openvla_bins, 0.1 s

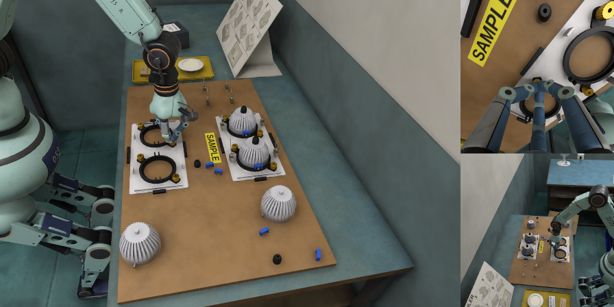R -163 -47 899, -4 73 68, -94 21 -27, 0, tips 0 -5 146, 7 2 146, -3 6 146. Base. Camera 637, 4 -73 -69

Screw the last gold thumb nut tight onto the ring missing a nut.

128 126 126 128 132 132 26 128 128 128 128 128 128 128 128 128 128 128 128
